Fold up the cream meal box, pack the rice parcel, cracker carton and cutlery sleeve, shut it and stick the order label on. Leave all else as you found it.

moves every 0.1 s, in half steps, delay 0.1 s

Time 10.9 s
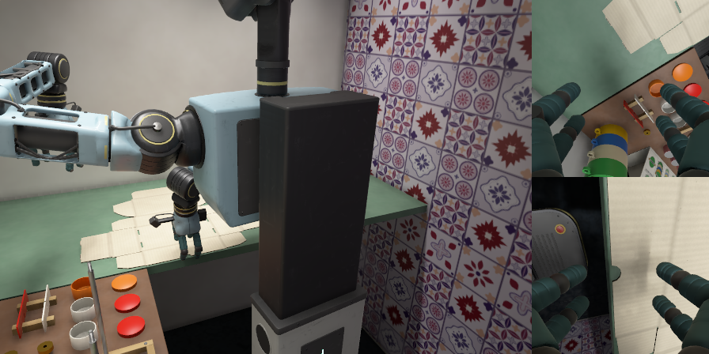C522 R452646478491597524462474589050t519468616i519535620m481535620r481465620e509574517 L379580473492600495594505467075t519545632i519453632m481454632r481547632e390537401

Rt500509495i500492491m500492491r500508491 L496514533492570503500t500496500i500507500m500506500r500493500
Rt500509498i500492495m500492495r500508495 L498514532492570503500t500508500i500492499m500492499r500508499
Rt500504500i500491498m500491498r500509498 L501516534492570501500
Rt500502499i500497499m500497499r500503499 L501516535490570501500e500480538
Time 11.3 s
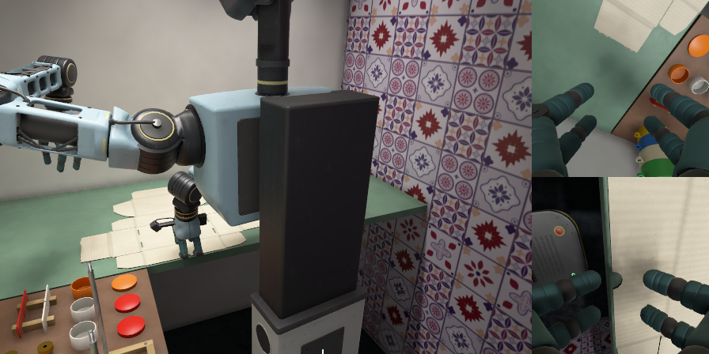C522 R452647478490597524462474589027t519480609i519523610m481523610r481476610e509573517 L378583479489599493571503429065t519542631i519461631m481461632r481539631e389535407

R502498499t500509495i500490493m500490493r500511493 L502518537490570501500i500496500
Rt500503499i500496498m500496498r500504498 L505520539491570499500
Rt500505497i500491495m500491495r500509495 L508522537491570499500
Rt500496502i500502503m500502503r500498503 L510524537491570499500
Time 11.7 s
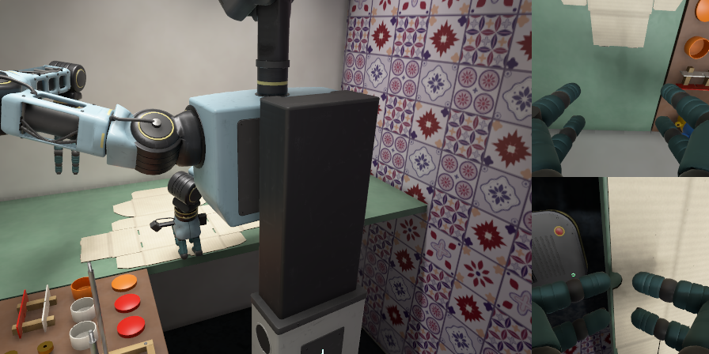C522 R452647478490597524462474589013t519485607i519515606m481515606r481485606e509573517 L378587487486599492528497404075t519546631i519454631m481455631r481545631e389532415

L511524539491570499500
L513524540490570497500e503492541
L515526539490568497500
Rt500500501 L517528538490570497500
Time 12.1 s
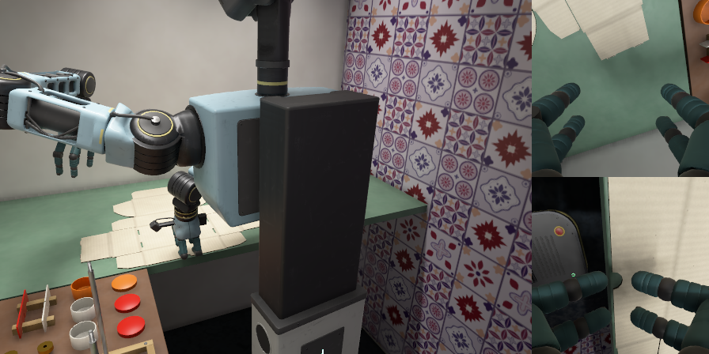C522 R452647478490597524462474589019t519482608i519517609m481517609r481483609e509573517 L379592494484598492484490402075t519546631i519454631m481455631r481546631e389531422

L519530538490570497500
L521532537490570497500
L524532538490570497500
L525534538492570494500e506506542
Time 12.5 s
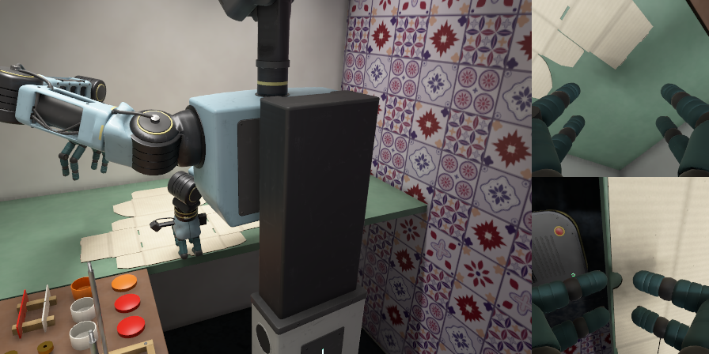C522 R452647478490597524462474589019t519482609i519518609m481518609r481483609e509573517 L382598501484598493448485416075t519546631i519454631m481455631r481546631e390532429

L527534537492570494500e508504542
L529536537492568494500
L531538536492568494500
L533538535494570494500
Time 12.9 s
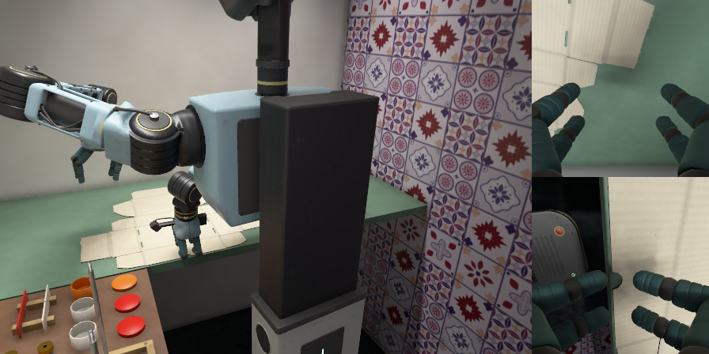C522 R452647478490597524462474589019t519482609i519518609m481518609r481483609e509573517 L387605508485599494414484452075t519546631i519454631m481455631r481546631e391534437

L537540536494570494500
L539540533494570494500e511516539
L543542532494570494500e513514538
L543542532496570493500
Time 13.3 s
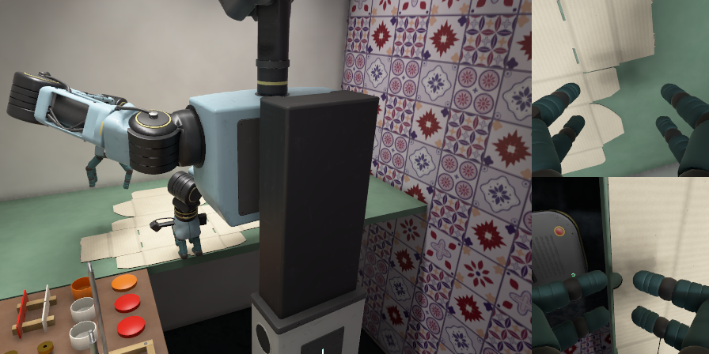C522 R452647478490597524462474589019t519482609i519518609m481518609r481483609e509573517 L393612514486599495402486489075t519546631i519454631m481455631r481546631e393537444

L546544531496570493500
L546544531496570493500
L550544529497570491500
L551544527497570491500
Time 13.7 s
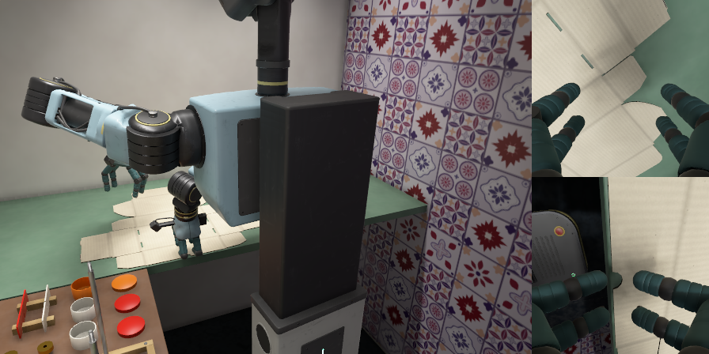C522 R452647478490597524462474589019t519482609i519518609m481518609r481483609e509573517 L401620520490599497406491534075t519546631i519454631m481455631r481546631e396542451

L555544526497570492500e518524534
L556544523499570492500e518526534
L560546522499568492500e518528530
L560548522501566489500e520530529
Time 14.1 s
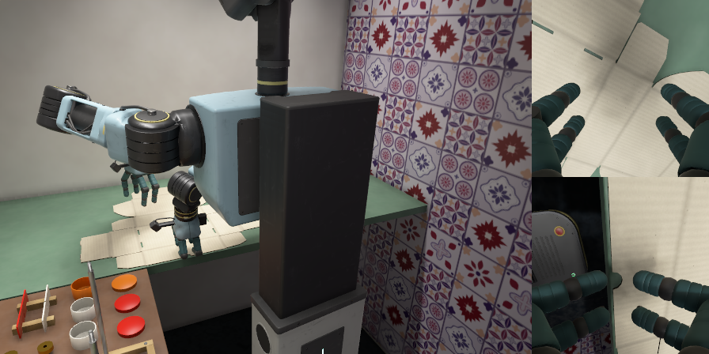C522 R452647478490597524462474589019t519482609i519518609m481518609r481483609e509573517 L411629525495600498430497571075t519546631i519454631m481455631r481546631e399546457

R502500499 L553558518501558491500
L542564513502546493500
L527566506503528495500
L513560502
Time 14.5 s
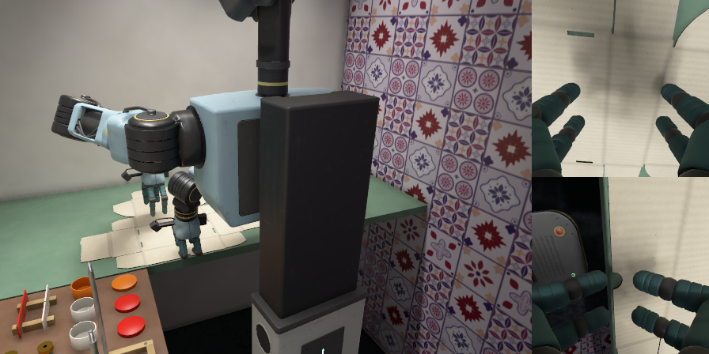C522 R452647478490597524462474589019t519482609i519518609m481518609r481483609e509573517 L420640528500600499458501591075t519546631i519454631m481455631r481546631e403553461

L504546499
L502532499
L504518499501500502500
hold
